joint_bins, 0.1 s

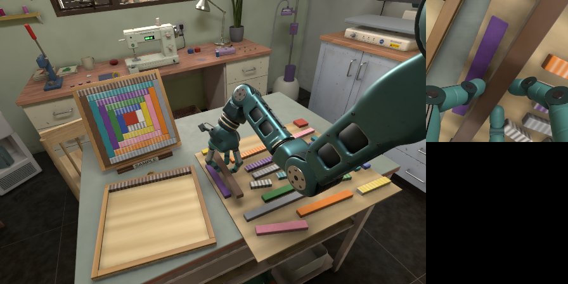R joints 14 19 91 41 -102 107, 494 -33 60, 0 0 -100, -34 -94 0, 31, tips 0 -24 152, 20 12 152, -21 12 152. Torso joints 710. Base. Camera 73 330 583, 64 -48 -60, -64 -76 -7

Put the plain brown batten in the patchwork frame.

117 129 129 126 132 137 27 128 128 128 128 128 128 128 128 128 128 128 128 128
